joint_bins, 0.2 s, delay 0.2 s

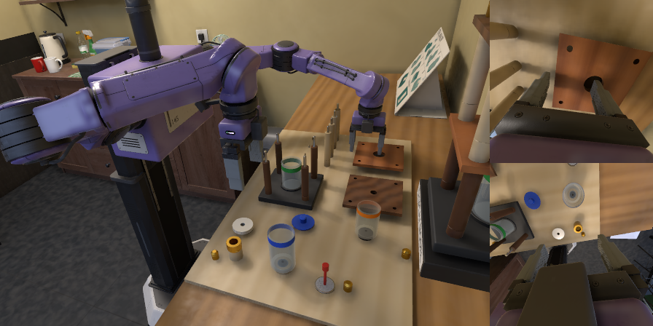R joints 135 61 62 111 -28 -115 84, 447 -268 264, 0 0 -100, 0 -100 0, 94. L joints 89 28 80 57 -56 -97 -31, 642 223 59, 0 0 -100, 100 0 0, 75. Torso joints 716. Base. Camera 696 -769 627, -38 76 -53, 92 39 -10

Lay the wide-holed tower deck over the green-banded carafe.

128 128 128 128 128 128 128 255 128 128 127 128 128 129 128 204 128 128 128 128
